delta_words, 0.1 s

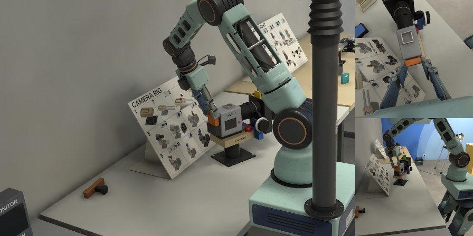R 46 665 1678, 32 93 19, 52 0 -85, 43. Base. Camera 870, -4 38 93, 100 10 0

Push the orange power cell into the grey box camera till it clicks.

R down 10 close 11 B500500500
